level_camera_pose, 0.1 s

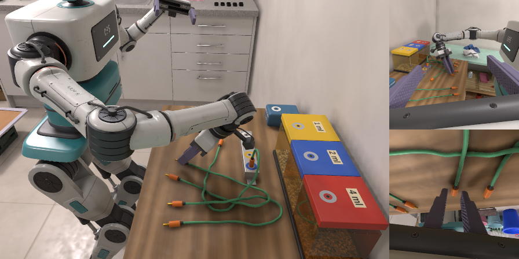R -21 571 665, -50 82 28, -48 0 -88, 26. L -67 297 1147, 10 7 -99, -96 -24 -12, 128. Base. Camera 603, 1 58 82, 100 -1 0
R495643416450582528452500412026 L483574537510507401404476488128 B500500500

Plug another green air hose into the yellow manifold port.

R494646417450582528452500412026
